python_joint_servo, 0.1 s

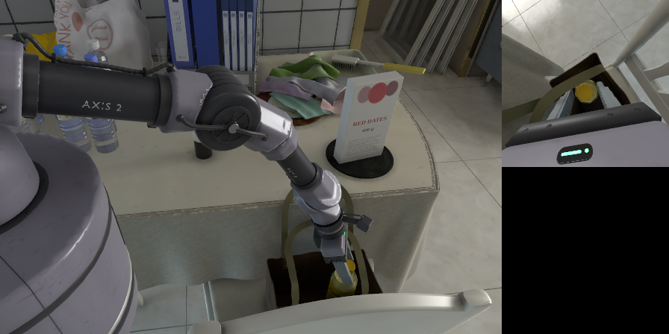R joints 29 102 46 -51 21 -108, 534 -341 656, 17 -34 -92, -90 -44 0, 54. Torso joints 255. Camera -29 -483 1450, 59 46 -66, 61 -79 0
arm.servo_j([0.499, 1.789, 0.800, -0.883, 0.371, -1.887])
arm.gripper.move(0.054)
torso.move(0.255)

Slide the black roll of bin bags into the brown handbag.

arm.servo_j([0.498, 1.788, 0.801, -0.884, 0.370, -1.885])
